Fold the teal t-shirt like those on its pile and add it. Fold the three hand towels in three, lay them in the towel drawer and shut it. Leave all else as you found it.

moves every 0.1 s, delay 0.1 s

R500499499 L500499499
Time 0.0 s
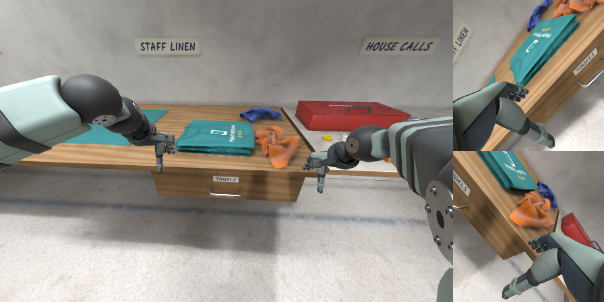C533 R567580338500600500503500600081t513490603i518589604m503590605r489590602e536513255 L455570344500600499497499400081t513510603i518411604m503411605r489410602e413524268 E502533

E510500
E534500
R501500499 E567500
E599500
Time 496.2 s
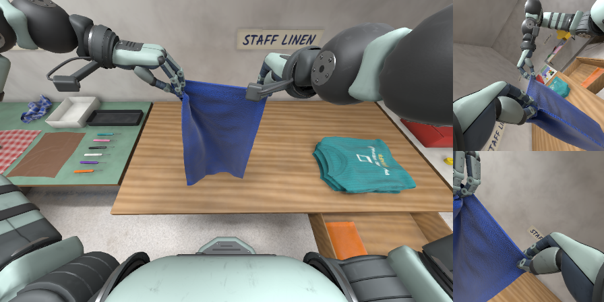C555 R520550325481592533496466594000t513532606i519544606m508544607r490538602e590510258 L472550325542590505410543490000t511460602i518453606m502450607r488454604e391549277 E500555

hold
hold
hold
hold
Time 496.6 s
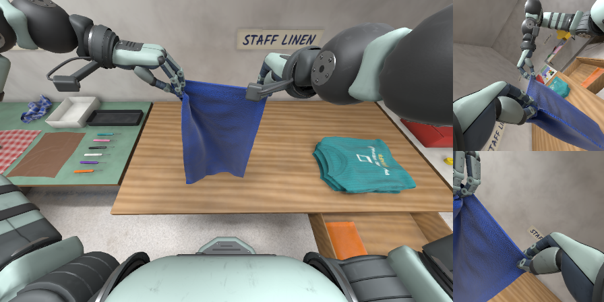C555 R520550325481592533496466594000t513532606i519544606m508544607r490538602e590510258 L472550325542590505410543490000t511460602i518453606m502450607r488454604e391549277 E500555

R503505493499499500500 L499505493500503501500
R503511486497497500500 L500511486500507502500
R503514483496496500500e512510504 L500514483500510502500e499507502
R503514483496496501500e513512509 L500514483500510502500
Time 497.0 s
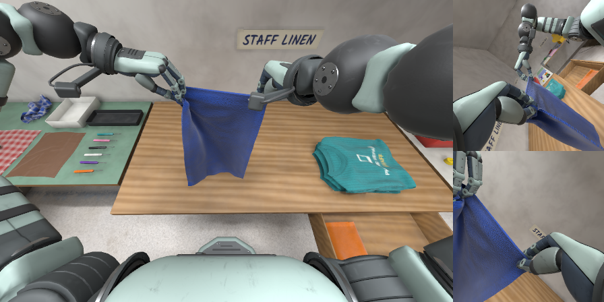C555 R520553322481593530494468595000t513532606i519544606m508544607r490538602e591511258 L473554322541591502409541496000t511460602i518453606m502450606r488455603e391550277 E500555

R503514484496496501500e512511506 L500514484500510502500
R503514484496496501500e511508501 L500514484501510503500
R502514482495496500500e510507499 L501514483500510503500
R502514482495496500500 L501514483500511502500
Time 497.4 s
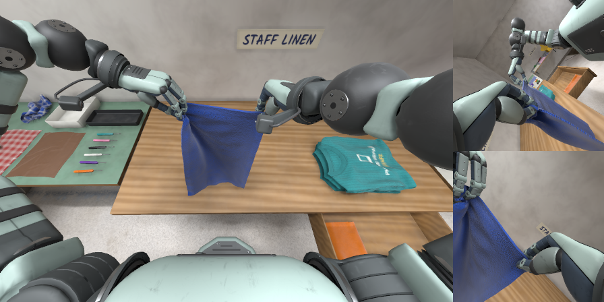C555 R520559315478595524488473596000t513532606i519544606m508544606r490538602e596515259 L473560315538592497408538511000t511460602i518453606m503451606r489456603e390552277 E500555

R502514482496495500500 L500514483500511502500
R502514483496495501500 L500514483500511502500
R501514483496496501500 L501514483500511502500
R501514485496496501500e508508505 L501515485500510502500
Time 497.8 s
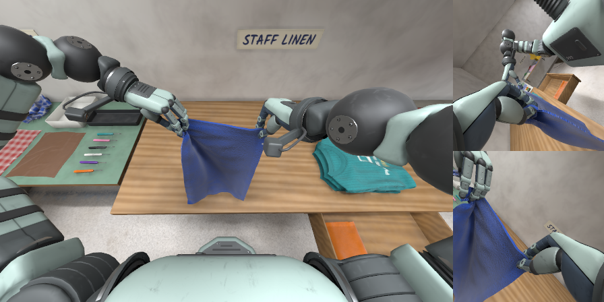C555 R521565308477596516482479596000t514532606i518544606m508544606r490538602e599517259 L473566308534593491410536525000t511460602i518453605m503451606r489458602e390553277 E500555

R500516495e505509513 L501516495
R500518506498499500500e501512522 L500518506500502501500
R500518512e499516529 L499519512
R500518514e499519530 L499518513
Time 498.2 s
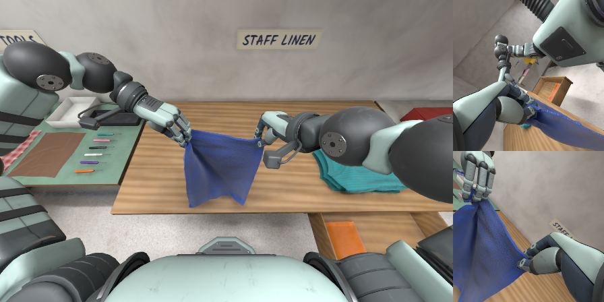C555 R520572308476596512479482596000t514532606i518543606m507544606r490538602e601521264 L473573308532594489412534532000t511460602i518453605m503451606r489459602e390555279 E500555

R500519513e499518525 L500518512
R500519510e499513517 L500518511
R500518509e499509513 L500517511
R501517510501500500500 L500517511r501503499
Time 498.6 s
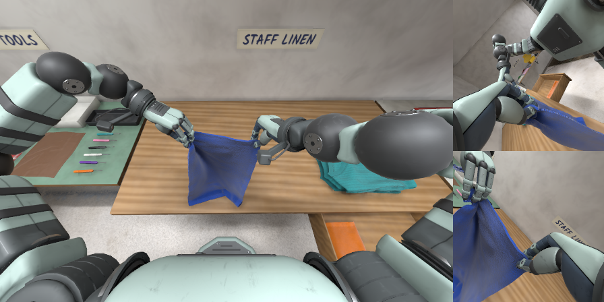C555 R520580314476596512479483596000t514532606i518543606m507544606r490538602e600527274 L473581313532594488412534532000t511460602i518453605m503451606r489459602e391556280 E500555

R500517512501501499500 L500517512
R500516513502503499500 L500516513500498500500
R500515513502503498500e490501511 L499515514500497501500
R499515512502503498500e489498509 L499515513501498501500
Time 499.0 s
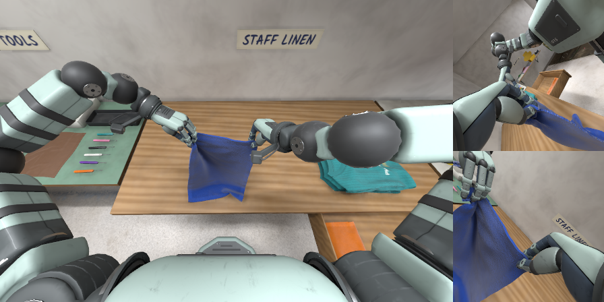C555 R520588320478596515482481597000t514532606i518543606m508544606r490538602e598530279 L472589319532594489411534530000t511460602i518453605m503451606r489459602e393558283 E500555

R499515512502504498500e488499511 L499514512501498501500r501504498
R500514512502504499500e489503512 L499515512
R500515513502503499500 L500515513500498501500
R500515513502503498500 L500515513500497501500
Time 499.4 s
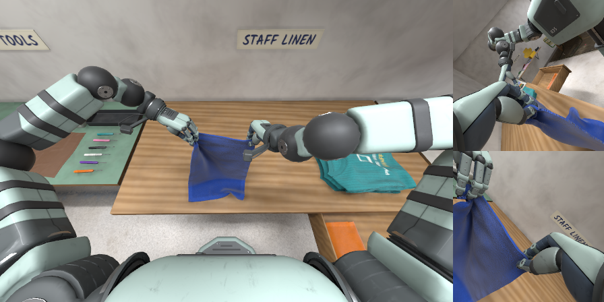C555 R520596327481596519487479597000t513532606i518543606m508544606r490538602e592531285 L472596326531594490410533528000t511460602i518453605m503451606r490459602e396559287 E500555

R500515513502503498500 L500515514
R500515512502503498500 L499515513501498500500
R500515512502504498500 L500514513501497501500
R500515512502504498500 L500515513
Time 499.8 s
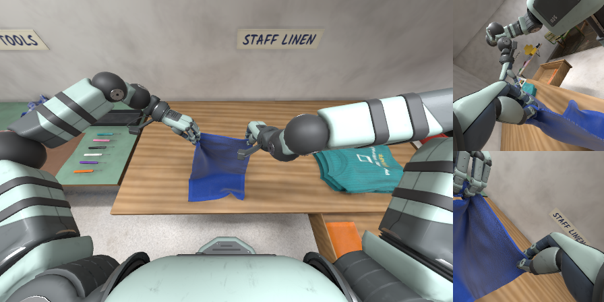C555 R519602332485597521490477597000t513532606i518543606m508544606r490538602e588532289 L472603331531595491409532526000t511460602i518453606m503451606r490459602e398560288 E500555

R500515513501503499500 L500515513500498501500
R500515513501503499500 L500515513500498501500
R500515513502504498500 L500515513501497501500
R500514511502503498500 L500513512
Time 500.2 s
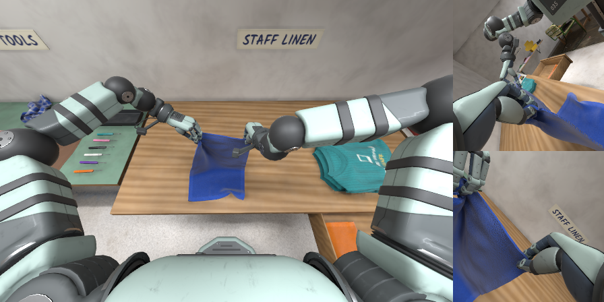C555 R519609339489596525495475597000t513532606i518543606m508544606r490538602e581537295 L472610339530595492408531522000t511460602i518453606m503451606r490459602e402562292 E500555

R500509506501502499500 L499508507
hold
L500499498500499500500
hold
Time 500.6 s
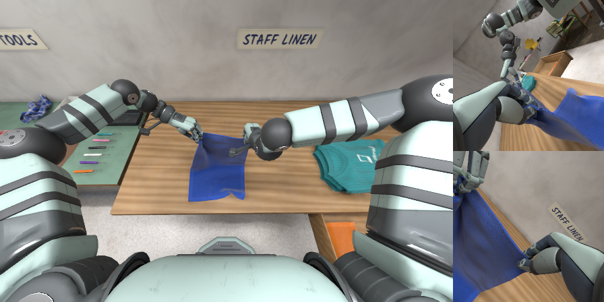C555 R519612341490596526497474596000t513532606i518543606m508544607r490538602e579538296 L472613341530595493407531522000t511460602i518453606m503451606r490459602e403563293 E500555

hold
Lr501504498
hold
hold
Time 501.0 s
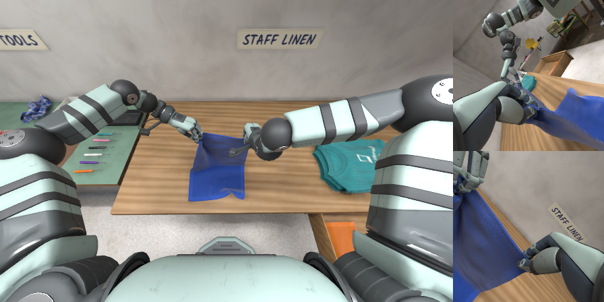C555 R519612341490596526497474596000t513532606i518543606m508544607r490538602e579538297 L472613341530595493407531521000t511460602i518453606m503451606r490458602e403563293 E500555

Lr500504498
hold
hold
hold
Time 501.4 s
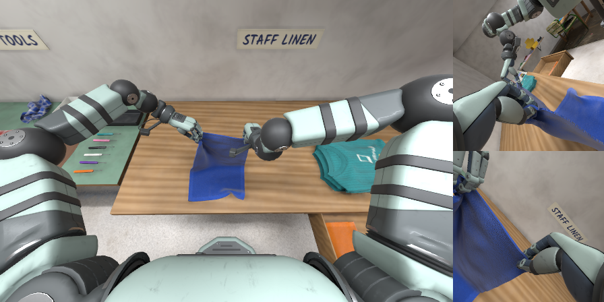C555 R519612341490596526497474596000t513532606i518543606m508544607r490538602e579538297 L472613341530595493407531521000t511460602i518453606m503451606r489458602e403563293 E500555

hold
hold
hold
hold
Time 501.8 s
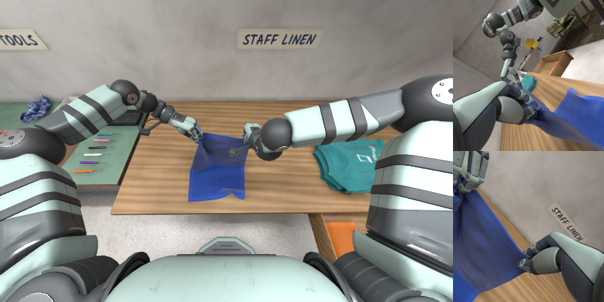C555 R519612341490596526497474596000t513532606i518543606m508544607r490538602e579538297 L472613341530595493407531521000t511460602i518453606m503451606r489458602e403563293 E500555

hold
hold
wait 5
R501504504501500500500 L501504503501498500500e504507503
R501510509501500499500 L501509509502496501500
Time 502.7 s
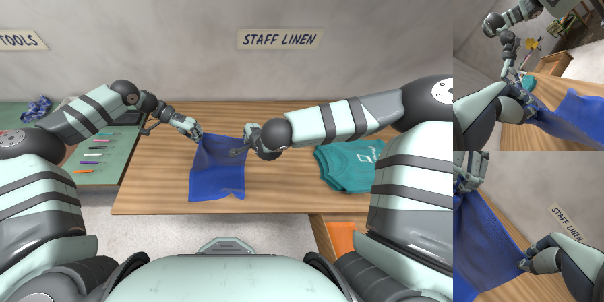C555 R519612341490596526497474596000t513532606i518543606m508544607r490538602e579538297 L472613341530595493407531521000t511460602i518453606m503451606r489458602e403563293 E500555

R501513512 L500512512502496501500
R501512512501500499500e502516507 L500512512502496501500
R501512511 L500512511502495500500
R501512510501501499500 L500511511502495500500i498518492
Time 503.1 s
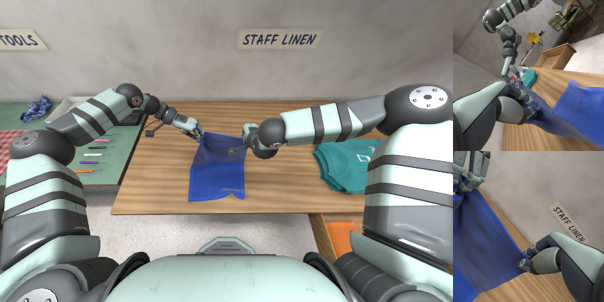C555 R519618347492596527496472596000t513532606i518543606m508544607r490538602e579543299 L472619346530596497406530517000t511460602i518453606m503451606r489458602e405566295 E500555

R501512511502501499500 L500511511502495501500
R501511511 L500512511502496501500
R501512511501500499500 L500512511502496501500t505479488
R502512512 L500512512502495501500
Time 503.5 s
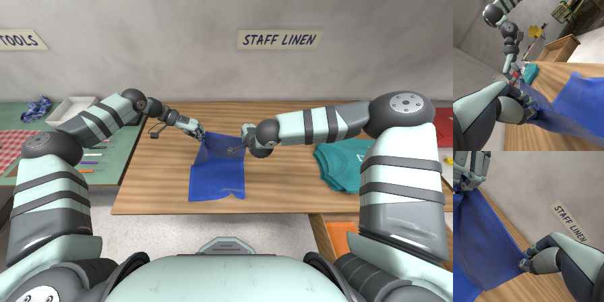C555 R519624353494595529497471595000t513532606i518543606m508544607r490538602e577549302 L472625352529596502405528511000t511460602i518454606m503451606r489457603e407569297 E500555

R502512512501500499500 L499512512502495501500
R502511512 L499512511502495500500
R501512511501501499500 L500511511502495500500
R501512511502501499500 L500511512502495501500
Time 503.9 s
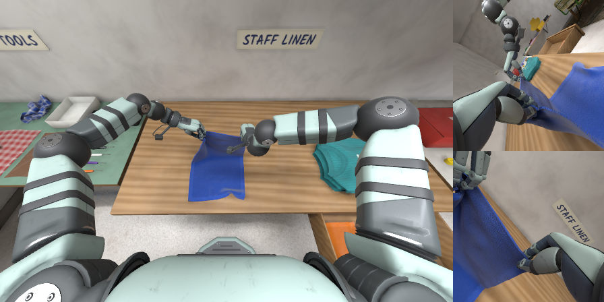C555 R519629358495595530496470595000t513532606i518543606m508544607r490538602e577552303 L472630357528596506404528506000t511460602i518454606m503451606r489456603e409572298 E500555

R501512511 L499512512502495501500
R502512512501500499500 L499512512502495500500
R502512512501500499500 L499512511502495501500
R502512512 L499511512502495501500
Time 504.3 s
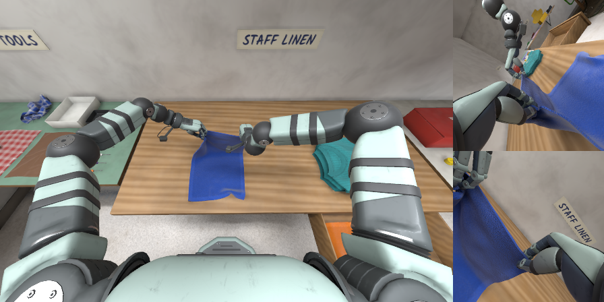C555 R518634363497595532497468595000t513532606i518544606m508544607r490538602e574556305 L472635363527596509404527501000t511460602i518454606m503451606r489456603e411575299 E500555

R502512511501500499500 L499511512502495501500
R502512511502501499500 L499512512502495501500
R502512512502501499500 L499512512502495501500
R502512510 L499511510503495500500
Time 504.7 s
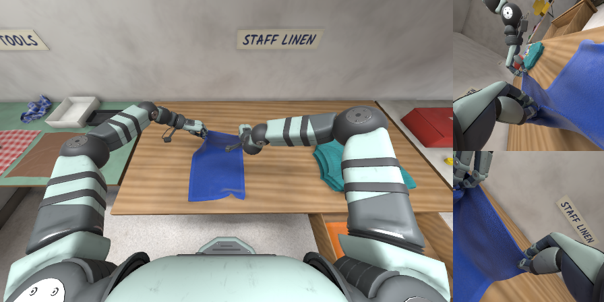C555 R518640369498594534497466594000t513532606i518544606m508544607r490538602e572560306 L472641368525596513404526496000t511460602i518454606m502451606r489456603e415578301 E500555

R502511502503500500500 L499511501504496501500
R503509493505500500500e502510501 L499509493505497502500
R503509487506500500500e503510500 L499508488506497502500e484512490
R503509486506500500500 L499508487506497502500
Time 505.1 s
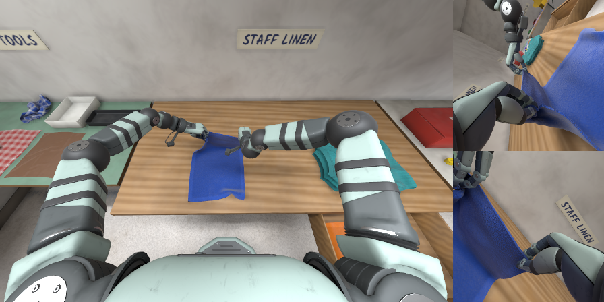C555 R518645369498592538497462592000t513532606i518544606m508544607r490538602e570563307 L472646368523595520403525494000t511460602i518454606m502451606r489456603e414581300 E500555

R502509487506500500500 L498508487506498503500
R503509488506500500500 L499508488506498503500
R503510487506500500500 L499509488506498502500
R503510487506500500500 L499508488505497502500
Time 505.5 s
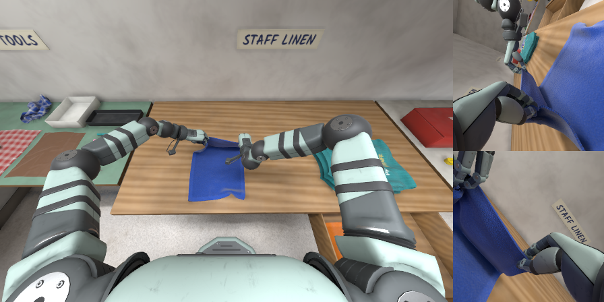C555 R519649364498589547497453588000t513532606i519544606m508544607r490538602e570566307 L472650364519594528403522494000t511460602i518453606m502451607r489455603e407584295 E500555

R503511487 L499510488503498501500
R503511487 L499511488
R503512487 L499512488501499500500
R502513487 L498512488
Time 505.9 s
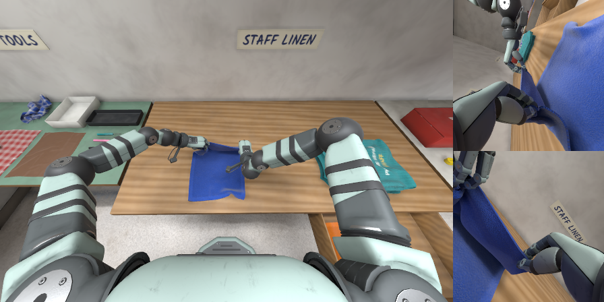C555 R519653360498586550497450586000t513532606i519544606m508544607r490538602e568569308 L473654359518593532402521494000t511460602i518453606m502451607r489455603e403587292 E500555

R502513487 L498512487
R503512487 L498512488
R503512487 L499512488
R502513487501500500500 L499513488
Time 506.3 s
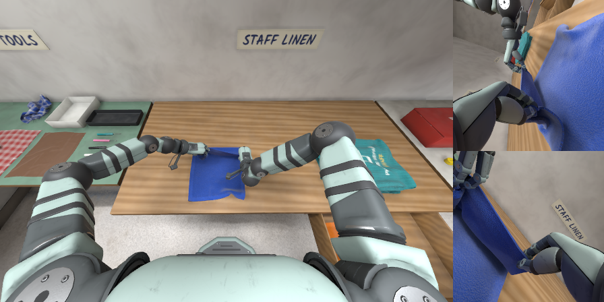C555 R519660354498587550497450586000t513532606i519544606m508544607r490538602e565574308 L473661353518593532402521494000t511460602i518453606m502451607r489455603e401591289 E500555

R502513488504501500500 L499512489503498502500
R503513489507501500500 L498512490506498503500e494510490
R503513490509500500500 L498511491508498504500
R502513490510500500500 L498512491508498504500
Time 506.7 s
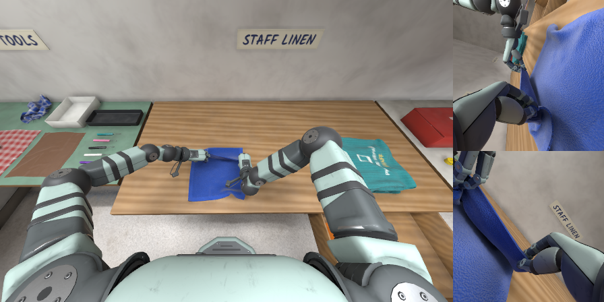C555 R519665350498583556497444583000t513532606i519544606m508544607r490538602e561577309 L472666350515592537402519494000t511460602i518453606m502451607r489455603e399593286 E500555

R502513491510500500500 L499511491508497504500
R503512491509500501500 L499511492507497504500
R503507493 L499507494505498502500
R503502497502500500500
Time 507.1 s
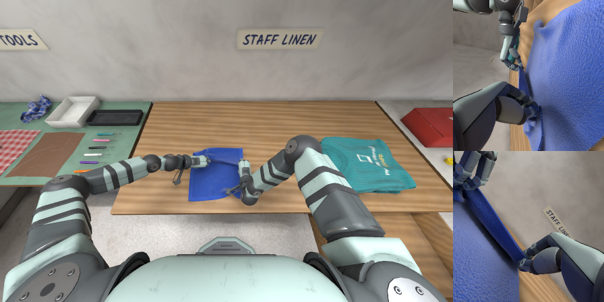C555 R519670347497574567497433574000t513532606i519544606m508544607r490538602e552586308 L473671346510588547401514494000t511460602i518453606m502451607r489455603e398597283 E500555

R503500499
hold
Rt503534483
Rt502526488i498485493m496491495r499503501 L498499500t504486493i499513494m501509495r501504497
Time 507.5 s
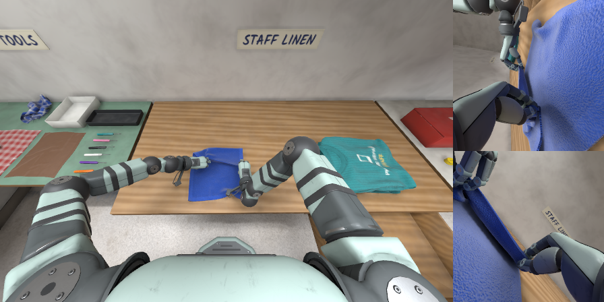C555 R519670347497574567497433574000t513532606i519544606m508544607r490538602e552586308 L473671346510587548401514494000t511460602i518453606m502450607r489455603e398597283 E500555

R503499499t500514495i499493497m496495497r499504501 L498500500t502498499i499506497m501505497r501500498
Rt500501498i500504500m498502498r500509501 Lt502511502i499496499m501499498r501494499
R503498499t500503499i501499499m500500499r500504500 L499500500t502509503i499499500m501503499r500499499
Rt500499499i500501499m500503499r500505500 L499500500t503513503i499495500m501500498r500497499
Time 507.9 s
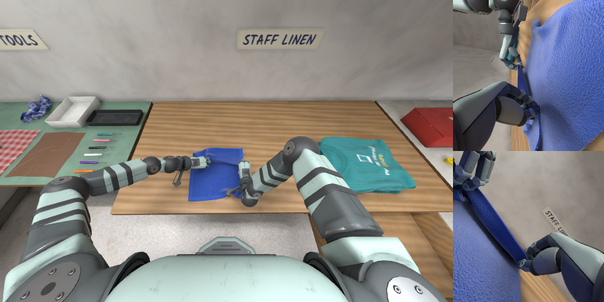C555 R519670347497574567497433574001t513532605i518547606m504545605r489544603e552586308 L472671347509587548401514493002t510465603i518452605m503449606r490449603e398597283 E500555

R501498499t499500500i500500499m499502500 Lt502509502m501500499r500499499
Rt499496499i500504498m499506499r500505500 L500500499t500507500i499492500m501496498r500495499
R501498498t499492499i499508498m500508500r500507500 L500500498500500501500t500501500i500495501m500499499r500499499
R501497495t500489499i499511499m500509500r501507499 L497500498498500501500t500502499i500492500m500497499r500497500
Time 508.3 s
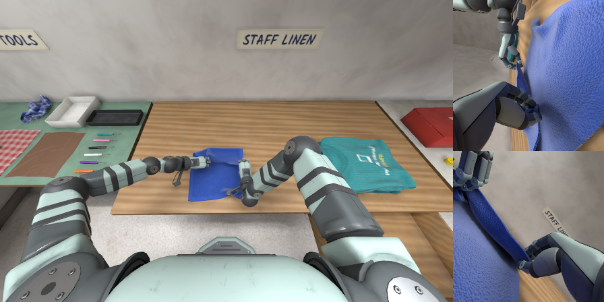C555 R519669347497574567497433574009t512529604i518550604m503551605r489550602e553585308 L471672347509587548401514493016t513475605i517447605m504446605r489446602e397597283 E500555

R501495492t500490500i500510501m500509500r500507499 L495500498495500502500t500501500
R501494491m500506500r500508500 L493500497494501503500t500505500i500491500m500494500r500495501
R501494491 L493500497494501503500t500503500i500497500m500497500r500497500
R502495491 L493500497494500502500t500505500i500498501m500495501r500495500
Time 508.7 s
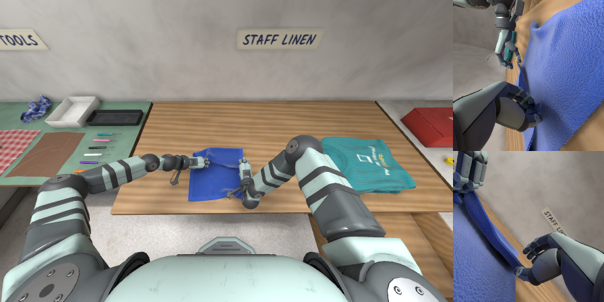C555 R519667344497574567497433574028t512519604i518560605m503560605r489559602e554585308 L468672346506591541401510493026t513478605i517439605m504442604r489442602e397595284 E500555

R502495491r500501500 L493501497494500502500t500503500i500501501m500498501r500497500
R502495491 L493500497494501503500t500506500i500498500m500496501r500495500
R502495492 L493500498494501503500t500506500i500496500m500495500r500494500
R501496494 L496500498
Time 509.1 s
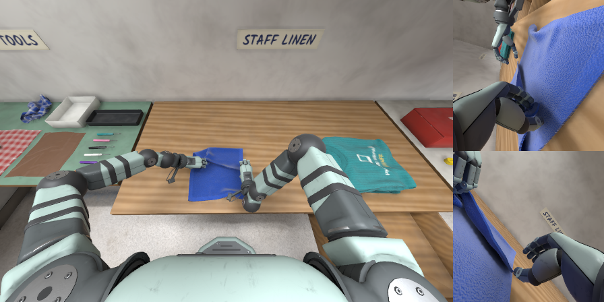C555 R520666341498574567497433574029t512519604i518560605m503560605r489560602e555584308 L465673345503594533400506493032t513483605i517438606m503438605r489438602e398593285 E500555

hold
hold
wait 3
R501500499 L502500499
R502500500
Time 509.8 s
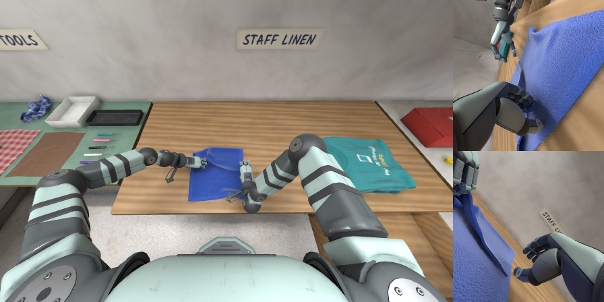C555 R520665340497574567497433574029t512519604i518560605m503560605r489560602e556584308 L464673344503595531400505493039t513486605i517435606m503435605r489434602e398592285 E500555

L502500499
R501499499
hold
hold
R502496496496500500500t500499500i500501500m500501500r500502500 L497499498
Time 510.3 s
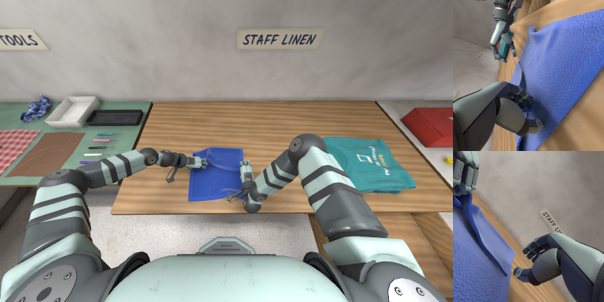C555 R520665340497574567497433574029t512519604i518560605m503560605r489560602e556584308 L465673344503595531400505493039t513486605i517435606m503435605r489434602e398592286 E500555

R503493493491500500500t500497500i500503500m500503500r500503500 L493499496
R503491492490500500500 L491499495
R502492492490500500500 L492499494
R502492492490500500500t500497500i500502500m500502500r500502500 L492499494
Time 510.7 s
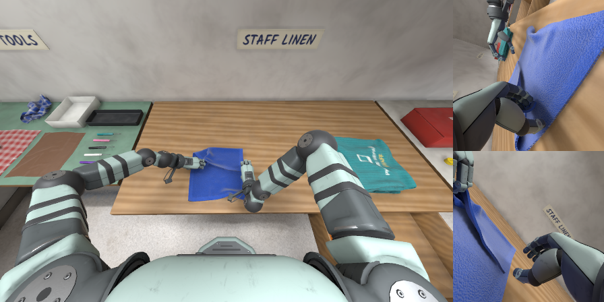C555 R521663337498580559497441580033t512517604i518562605m503562605r489563602e561580308 L462673343503595531400505493039t513486605i517435606m503435605r489434602e397592284 E500555

R503492492490500500500r500502500 L492499495
R503492493490500500500t500497500i500503500m500503500r500503500 L492500495e496502495
R502492493490500500500i500502500 L492500495e496502494
R502492492489500500500t501497500i500503500m500503500r500503500 L492499495e496500495
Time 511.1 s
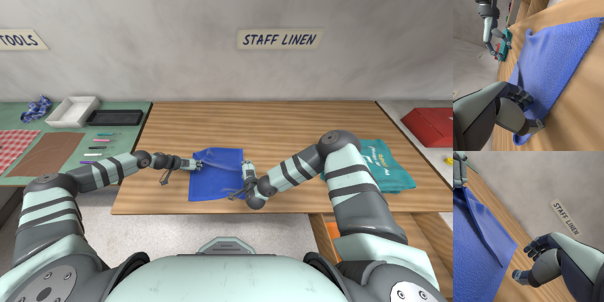C555 R522660334498588547497453588038t512514604i518564605m503564605r489565602e575579306 L458673341503595531400505493039t513486605i517435606m503435605r489434602e394591282 E500555

R502492492490500500500 L491499495
R503494495 L491499495
R502497499499499500500 L492498495
L491499496
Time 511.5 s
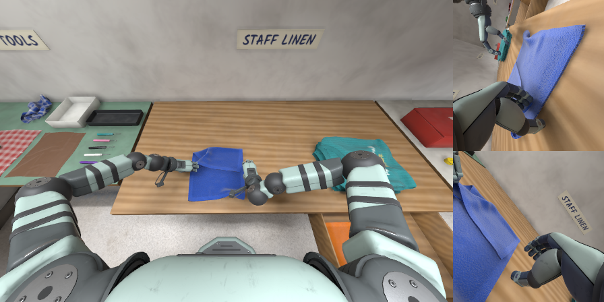C555 R522658331499594534497466594043t513511604i518567605m503567605r489568602e590589298 L454673340503595531400505493039t513486605i517435606m503435605r489434602e391591279 E500555

L491499496
L492499496
L493498496
L493498496
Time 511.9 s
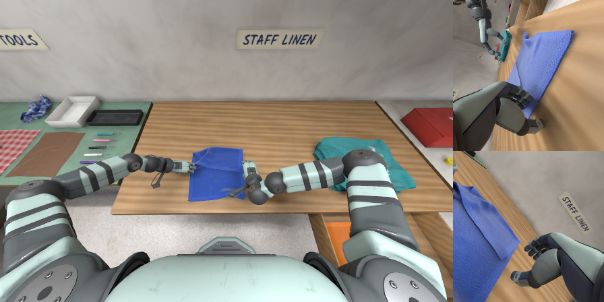C555 R522658331498594534496466594043t513511604i518567605m503567605r489568602e590588298 L450673338503595531400505493039t513486605i517435606m503435605r489434602e389590276 E500555

L493497496
L492492495497496499500
L493486493494492498500
L494483492493490497500
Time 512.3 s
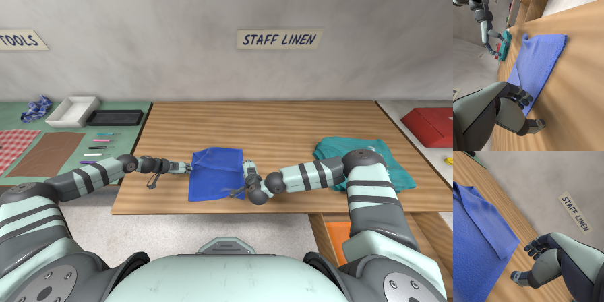C555 R522658331498594534496466594043t513511604i518567605m503567605r489568602e590588298 L447672337503595530401506490039t513486605i517435606m503435605r489434602e388588275 E500555

L494483492493490497500
L493483492493490497500
L493483493493490497500
L493484493493490497500
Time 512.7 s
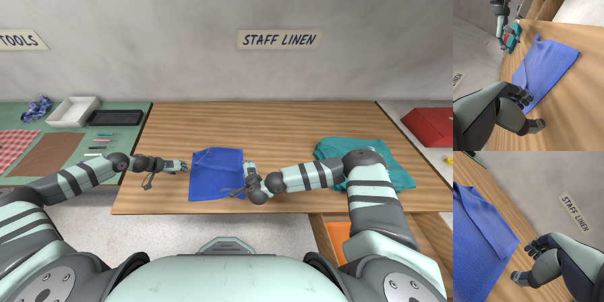C555 R522658331498594534496466594043t513511604i518567605m503567605r489568602e590588298 L444665333503598520403508475039t513486605i517435606m503435605r489434602e384585270 E500555

L494485493493491497500
L497490495
L500496497498498500500
L501499499
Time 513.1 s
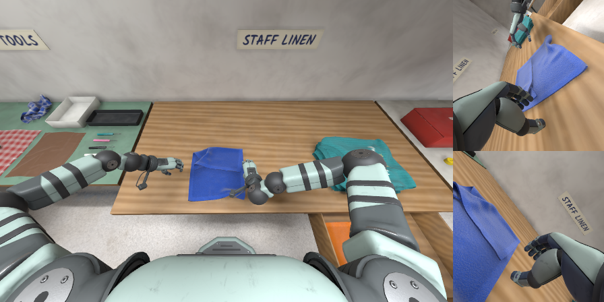C555 R522658332498594534496465594043t513511604i518567605m503567605r489568602e590588298 L442659331505599512408509463039t513486605i517435606m503435605r489434602e382582267 E500555

hold
R499499500
R492499502498496499500 L500499499
R484500506496491497500 L499498498
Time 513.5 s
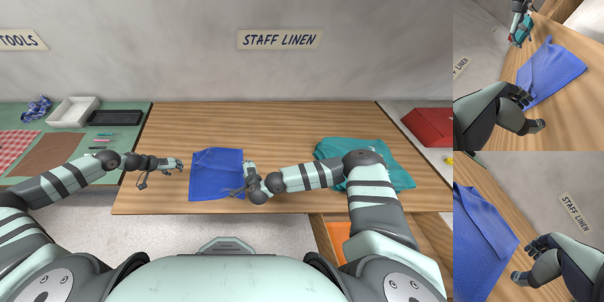C555 R522658332498594534496466594043t513511604i518567605m503567605r489568602e590588298 L442659331505599511408509462039t513486605i517435606m503435605r489434602e382582267 E500555

R480501508495488497500 L498498498
R478501508495488497500 L498498498
R478500508495489497500 L498498498
R479501507495489497500 L499498498
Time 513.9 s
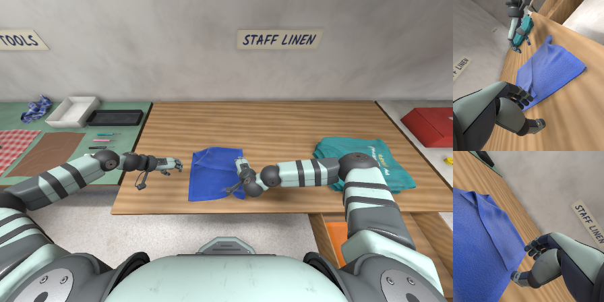C555 R514658335498596528481472594044t513511604i518567605m503567605r489568602e588592298 L441659331505599511408509462039t513486605i517435606m503435605r489434602e381581266 E500555

R479500508495488498500 L499498498
R479500508496488498500 L499498498
R479500508496489498500e483497507 L499498497
R479500508495489497500e483497508
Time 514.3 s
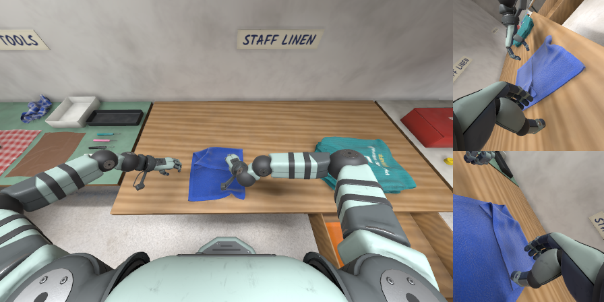C555 R504659338497598520464480591044t513511604i518567605m503567605r489568602e582591301 L440658330505599511408509462039t513486605i517435606m503435605r489434602e381581265 E500555

R479500508495489497500e482496508 L499498498
R479500508495489498500e481496507 L498498498
R479501508495488498500e481495507
R479501508495488497500e478495507 L499498498
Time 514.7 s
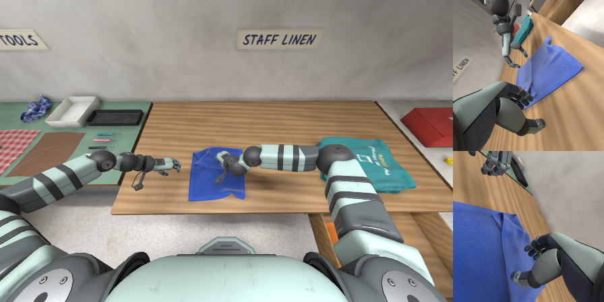C555 R495659342499599512448489585044t513511604i518567605m503567605r489568602e575589304 L439658329505599511408509462039t513486605i517435606m503435605r489434602e381581264 E500555

R479501507495489497500e476497506 L499498498
R479500507495489498500 L499498498
R478500508496488498500 L499498498
R479501508496489497500 L499498498
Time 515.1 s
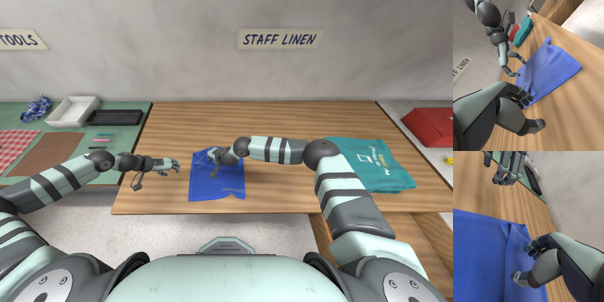C555 R486660345502600505434498575044t513511604i518567605m503567605r489568602e565587307 L438657329505599511408509462039t513486605i517435606m503435605r489434602e380580263 E500555

R479501508495489497500 L499498498
R479501508495489497500 L499498498
R479501508495489497500 L499498498
R480501507496489498500 L499498498
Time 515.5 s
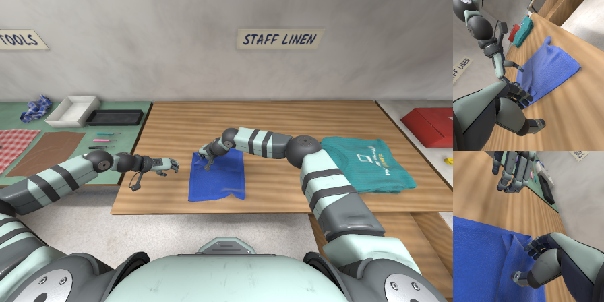C555 R475661349507600497421507561044t513511604i518567605m503567605r489568602e548585308 L437657328505599511408509462039t513486605i517435606m503435605r489434602e380580262 E500555

R486504505498493499500
R492508503
R496511502
R497511502
